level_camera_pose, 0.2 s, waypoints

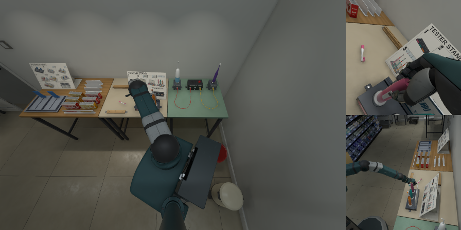R -373 882 780, -8 100 -3, -35 0 94, 25, tips 15 25 124, 24 63 125, 7 66 126. Base. Head -64 57. Camera 1055, 0 84 54, 100 0 0
R407721445492600497465500594025t500500500i500500500m500500500 B500500500 E500500

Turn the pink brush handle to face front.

R407721445492600497465500594047t500490500i500513500m500512499
